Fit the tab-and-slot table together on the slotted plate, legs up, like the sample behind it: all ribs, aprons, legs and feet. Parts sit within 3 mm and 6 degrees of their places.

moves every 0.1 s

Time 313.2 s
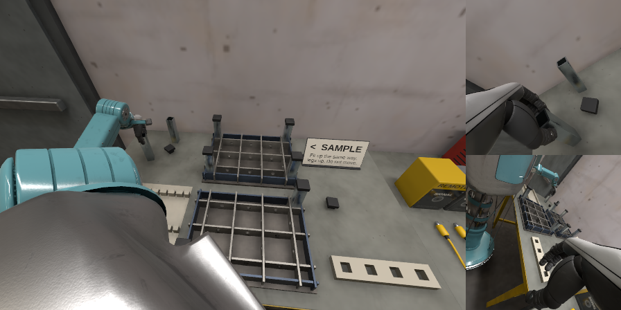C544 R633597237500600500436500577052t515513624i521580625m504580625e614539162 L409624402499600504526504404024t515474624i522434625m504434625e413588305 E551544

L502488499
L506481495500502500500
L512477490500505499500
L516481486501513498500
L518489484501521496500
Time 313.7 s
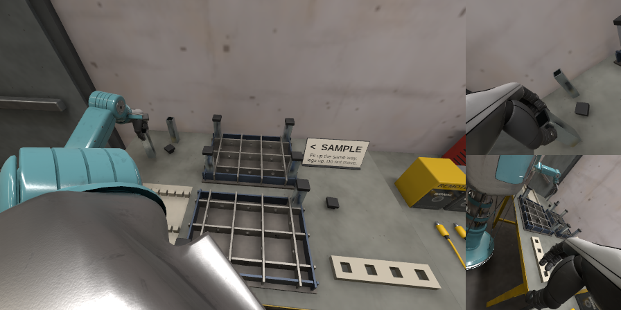C544 R633597237500600500436500577052t515513624i521580625m504580625e613539162 L414616398501600504513504401024t515474624i522435625m504434625e411588303 E551544

L522493480500526495500
L526493476500527494500
L529493474500527494500
L530494474500527494500
L530494474500528494500
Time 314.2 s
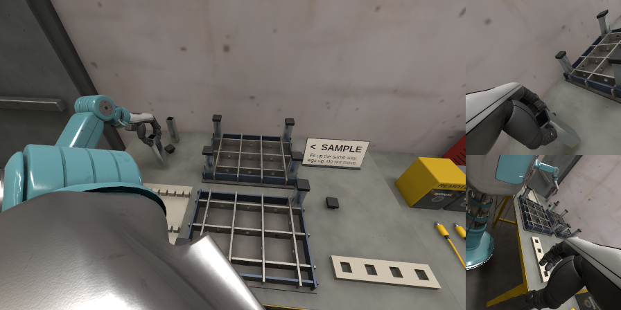C544 R633597237500600500436500577052t515513624i521580625m504580625e614539162 L429613386512599502466506406024t515474624i522435625m504434625e408588295 E551544

L530494474500528494500
L530494474500527494500
L530493475500527494500
L530494475500527494500
L531494475500527494500
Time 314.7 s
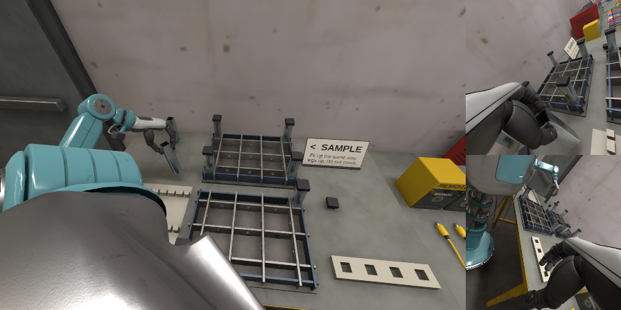C544 R633597237500600500436500577052t515513624i521580625m504580625e614539162 L445610372521598494427512433024t515474624i522435625m504434625e408588294 E551544

L531494475500527494500
L530493475500528494500
L530493475499528494500
L531494475499527494500
L531494475500527494500
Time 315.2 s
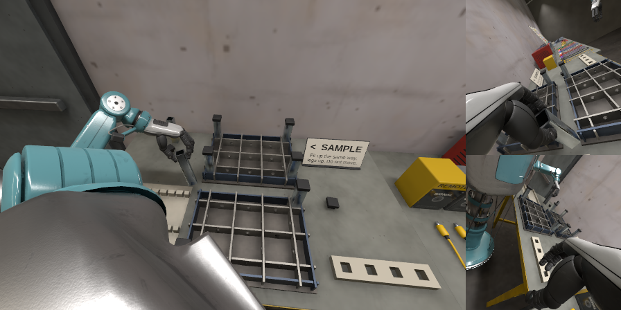C544 R633597237500600500436500577052t515513624i521580625m504580625e614539162 L461608359525595483405520475024t515474624i522435625m504434625e409588298 E551544

L529494476500526494500
L524496481500522495500
L518500486499517496500
L511505492499510498500
L505508496
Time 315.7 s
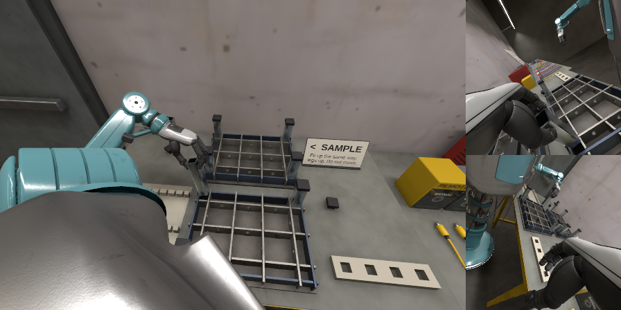C544 R632597237500600500436500577052t515513624i521580625m504580625e613539162 L471608351524594475404526504024t515474624i522435625m504434625e412588304 E551544

L501506498
L500502499
hold
hold
L500506502497501499500
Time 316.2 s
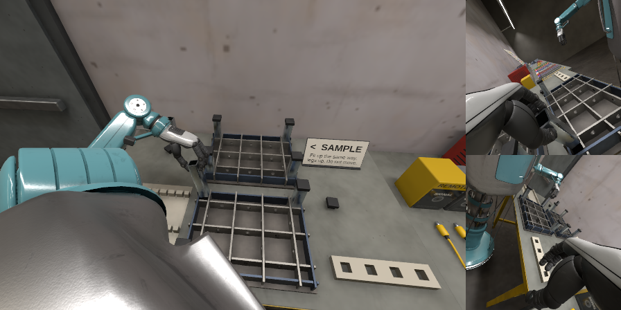C544 R633597237500600500436500577052t515513624i521580625m504580625e614539162 L471610351525594475404526504024t515474624i522435625m504434625e412589303 E551544

L500512504495501498500
L498510505496501499500
L496505506
L495501506
L496500506501500500500
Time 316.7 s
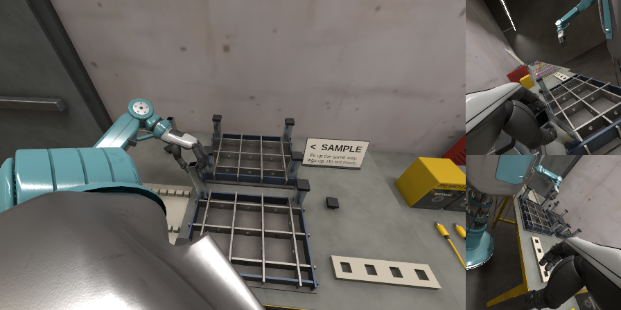C544 R633597237500600500436500577052t515513624i521580625m504580625e614539162 L470613353525592470404528504024t515474624i522435625m504434625e414589306 E551544

L500498501504500503500
L504498495508500506500
L508498489511500509500
L511499485512500510500e490497488
L513502484513500511500
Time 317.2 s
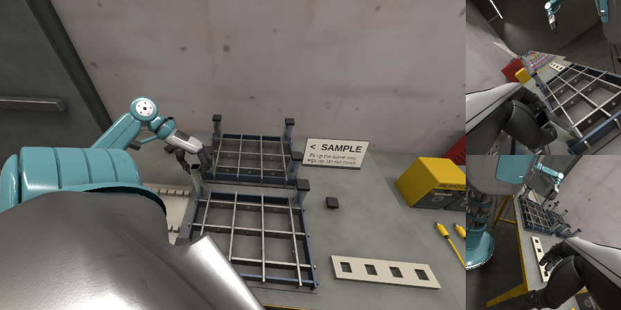C544 R632597237500600500436500577052t515513624i521580625m504580625e613539162 L473613350512598486401513508024t515474624i522435625m504434625e411588303 E551544

L513505484512500510500
L509509489507500506500
L505514494
L502516498
L500514499
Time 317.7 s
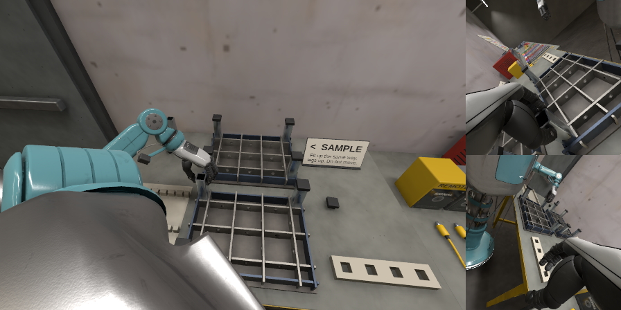C544 R632596237500600500436500577052t515513624i521580625m504580625e614539162 L476620346504600494400505508024t515474624i522435625m504434625e410589298 E551544

L500509500
L500505500501500500500
L500502500
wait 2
L500501500t501483496i499511497m501507498
Lt500494499i500504499m500502499
Lt500501500i500499500m500499500
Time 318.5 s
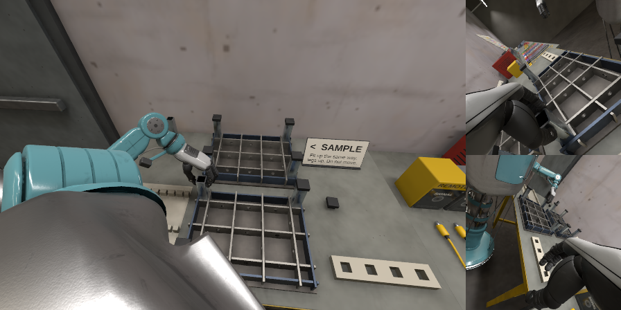C544 R632597237500600500436500577052t515513624i521580625m504580625e613539162 L476622346504600495400505508026t515475624i522434626m504434626e410590297 E551544

Lt500501500
Lt500502500i500498500m500498500
Lt500502500i500498500m500498500
Lt500505500i500493500m500493500
Lt500508500i500491500m500491500
Lt500506500
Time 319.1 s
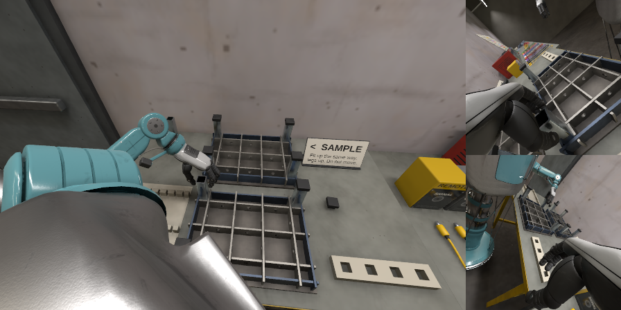C544 R632597237500600500436500577052t515513624i521580625m504580625e613539162 L476622346504600495400505508039t515480624i522426626m504426626e410590297 E551544

Li499496500
hold
hold
L500499500
L500494500
L499486501
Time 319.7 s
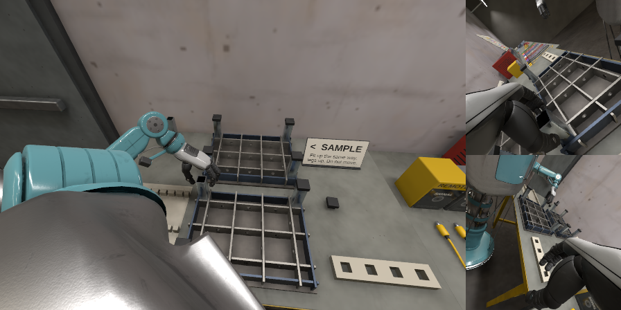C544 R632597237500600500436500577052t515513624i521580625m504580625e613539162 L476621346504600495400505508046t515484624i521423626m504423626e410589298 E551544

L495473507
L492465513500498500500t500502500i500498499m500498499
L489472517499490500500t500504500i500496499m500496499
L487484518499480500500i500497500
L486493519500472501500m500498500
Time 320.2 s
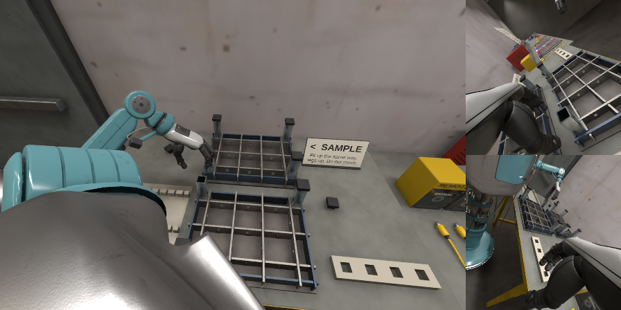C544 R632597237500600500436500577052t515513624i521580625m504580625e613539162 L471608353505600496401505489053t515487624i521419625m504419625e409586301 E551544

L486498520500469501500
L484501524500467501500
L481503528500467501500
L479503530500467502500
L479503531500467502500
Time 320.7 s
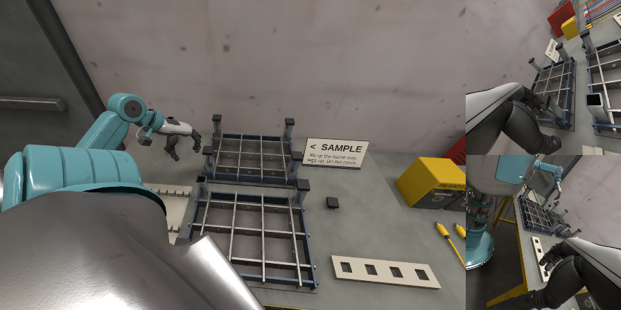C544 R632597237500600500436500577052t515513624i521580625m504580625e614539162 L461609367505600498424502435053t515487624i521419625m504419625e409589296 E551544

L479504531500467501500
L479504531500467501500
L479504531500466501500
L480503531500466502500
L480504531500467502500
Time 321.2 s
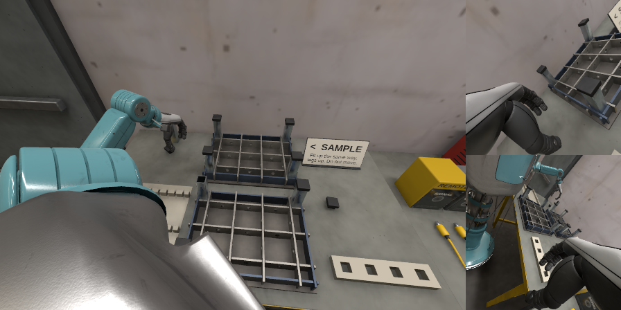C544 R632597237500600500436500577052t515513624i521580625m504580625e613539162 L450611383504600499474500403053t515487624i521419625m504419625e412591299 E551544

L480503531500467502500
L479504531500467502500
L479504531500467502500
L480504530500467502500
L482504529500467502500
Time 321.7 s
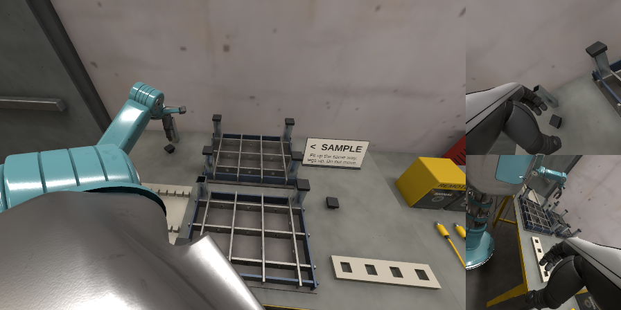C544 R632597237500600500436500577052t515513624i521580625m504580625e613539162 L439613399502600500533500406053t515487624i521419625m504419625e419591311 E551544

L485505525500467502500
L487506520500467502500
L488509518500470502500
L488513518500476502500
L488524518500486501500
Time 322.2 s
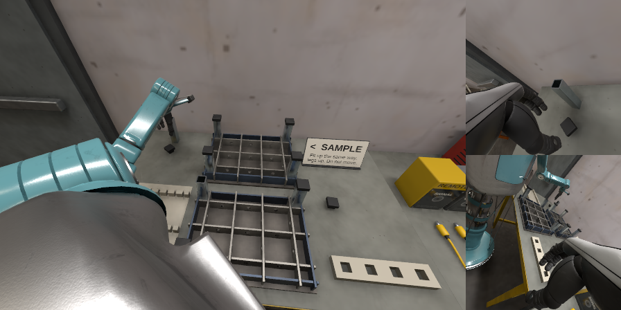C544 R632597237500600500436500577052t515513624i521580625m504580625e613539162 L432618409499600500575500434053t515487624i521419625m504419625e428588324 E551544

L489533517
L493539511
L497538505
L499531502
L500521501
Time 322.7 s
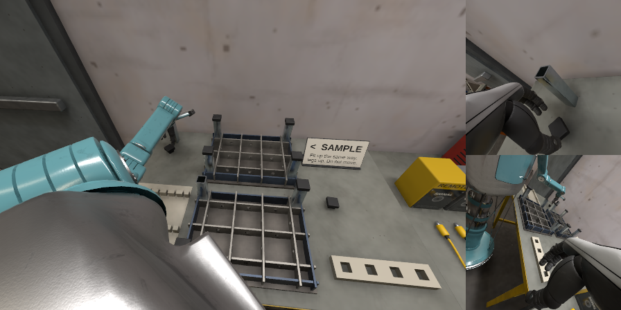C544 R632597237500600500436500577052t515513624i521580625m504580625e613539162 L429636413499600500576501435053t515487624i521419625m504419625e433590325 E551544

L500511500
hold
hold
hold
L499503500
L499508500
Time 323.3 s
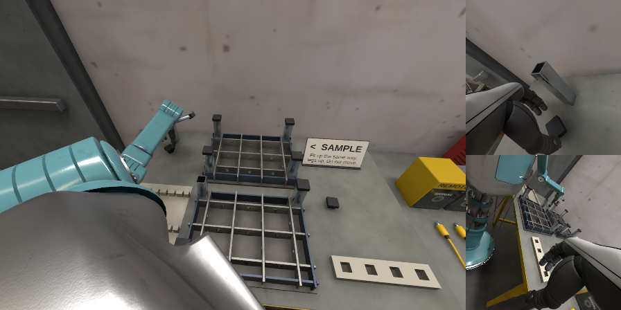C544 R632597237500600500436500577052t515513624i521580625m504580625e613539162 L429638413499600500576501435053t515487624i521419625m504419625e434591325 E551544

L499514500499501499500
L499517500
L499515500
L499511500
hold
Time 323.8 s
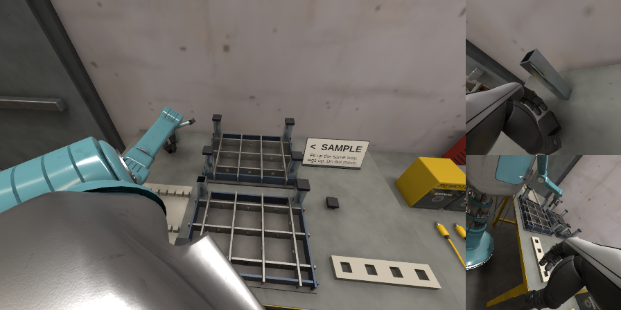C544 R632597237500600500436500577052t515513624i521580625m504580625e613539162 L428645413500600499575499434053t515487624i521419625m504419625e435592324 E551544

L500502500
hold
Lt500494500i500506500m500505500
Lt500488500i500511500m500511500
Lt500488500i500512500m500512500
Lt500489500i500513500m500512500
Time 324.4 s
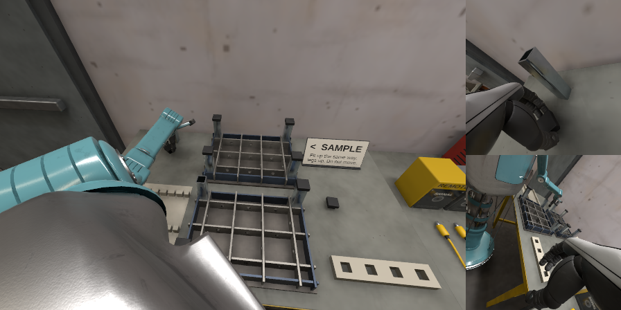C544 R632597237500600500436500577052t515513624i521580625m504580625e613539162 L428645413500600499575500434034t515478624i521429626m504428625e435592324 E551544

Lt500497500i500503500m500510500
Lt501493498i500505498m500500499
Lt502483496i500509497m500501498
Lt502475493i499513496m501504497
Lt502478494
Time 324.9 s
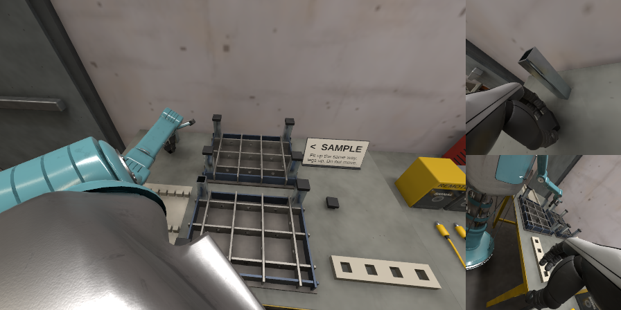C544 R632597237500600500436500577052t515513624i521580625m504580625e613539162 L428645413500600499575500434031t515476624i521431625m504430625e435592324 E551544

Lt502477493i499516495m500508497
Lm500508498
hold
hold
L500495499
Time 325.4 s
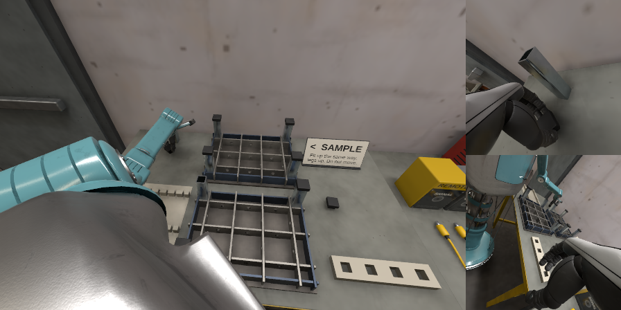C544 R632597237500600500436500577052t515513624i521580625m504580625e613539162 L428645413500600499575500434030t515476624i521431625m504431625e435592324 E551544

L501488498e492497498
L504480494500501500500
L507475489500503499500
L509480486501512498500
L510488485501522497500
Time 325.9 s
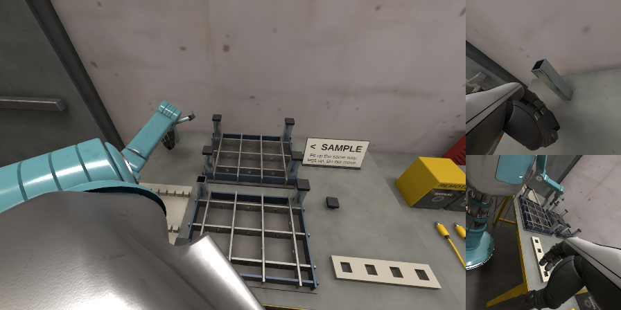C544 R632596237500600500436500577052t515513624i521580625m504580625e613539162 L431636409501600500570499429030t515476624i521431625m504431625e429592320 E551544

L512490482501527496500
L514488477501527496500
L516487474501527496500
L517487474501527496500
L517487474501527496500
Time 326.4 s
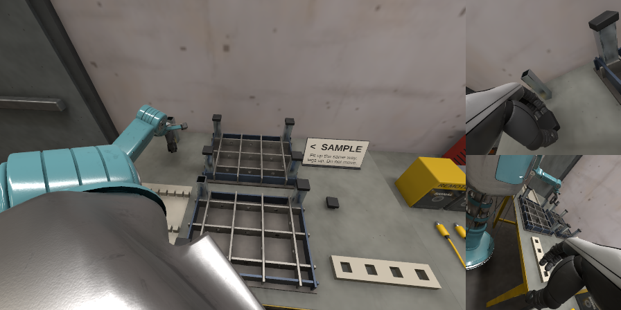C544 R632596237500600500436500577052t515513624i521580625m504580625e613539162 L439630398508600501529498404030t515476624i521431625m504431625e418593306 E551544

L517487474501527496500
L518487475501527496500
L518488475501527496500e483489484
L517488474501527495500
L517487474501527495500
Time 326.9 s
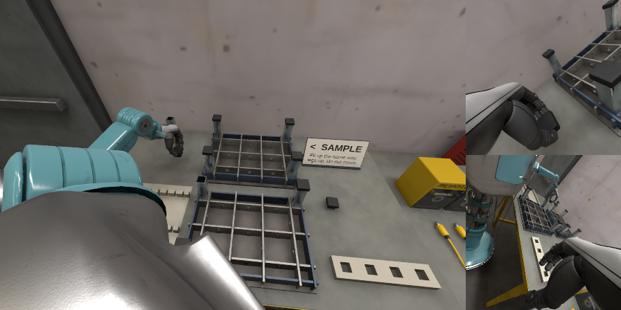C544 R632597237500600500436500577052t515513624i521580625m504580625e613539162 L448623384514599498481501402030t515476624i521431625m504431625e409589296 E551544

L517487475501527496500
L518488475501527496500
L518488475501527496500
L517487475501527495500
L517487475500527495500
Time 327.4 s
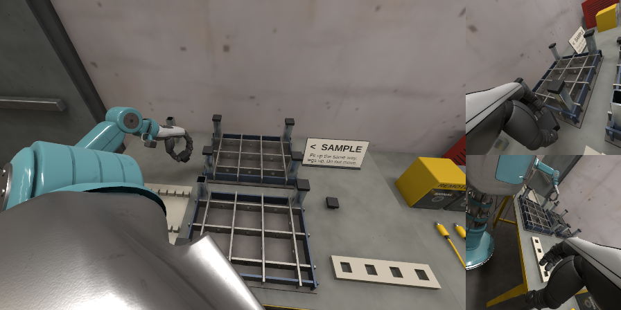C544 R632597237500600500436500577052t515513624i521580625m504580625e613539162 L458617371518598493437506422030t515476624i521431625m504431625e405584293 E551544

L518487475500528496500
L518487476501528496500
L518488475501527496500
L518488475501527496500
L518487475501527496500
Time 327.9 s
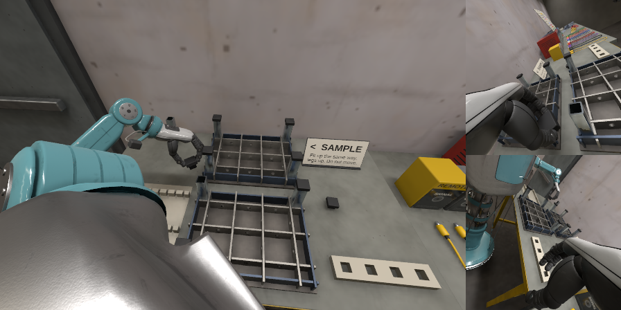C544 R632597237500600500436500577052t515513624i521580625m504580625e614539162 L467610358519597486409513462030t515476624i521431625m504431625e404582296 E551544

L518487475501527496500
L517488476500526497500
L514491480500522497500
L510496486500517497500
L506503492500510498500
